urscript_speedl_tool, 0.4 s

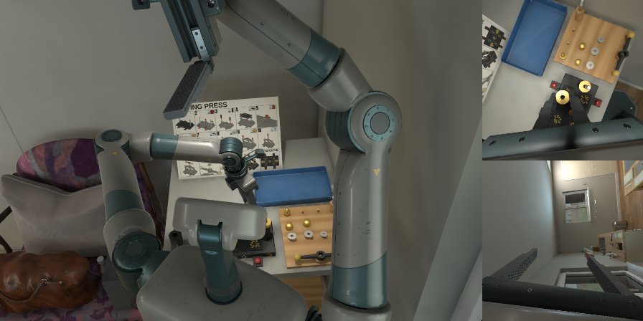R -107 216 422, -15 -9 -98, 22 97 -12, 128. L -52 1119 1054, 17 98 11, 54 0 -84, 31. Base. Camera 2119, -5 66 75, 100 7 0

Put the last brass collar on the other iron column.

speedl(in_tool([0.000, 0.000, 0.000, 0.00, 0.00, 0.00]), a=5) # right
rq_move(0) # right
speedl(in_tool([-0.213, -0.046, -0.084, 0.02, 0.01, 0.00]), a=5) # left
rq_move(213) # left
set_base([0.000, 0.000, 0.000])
